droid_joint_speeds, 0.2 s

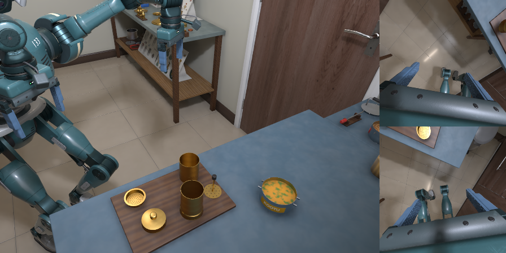R joints 127 45 -99 110 -59 98 -115, 378 -176 1008, 0 0 -100, 0 -100 0, 110. L joints 126 41 -112 79 115 -98 34, 508 268 1005, 0 0 -100, 0 -100 0, 110. Torso joints 252. Base. Camera 913 -498 1397, -31 72 -62, 91 41 2

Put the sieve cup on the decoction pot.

[0.00, 0.00, 0.00, 0.00, 0.00, 0.00, 0.00, 0.00, 0.00, 0.00, 0.00, 0.00, 0.00, 0.00, 0.00, 0.00, 0.000, 0.000, 0.000, 0.00]
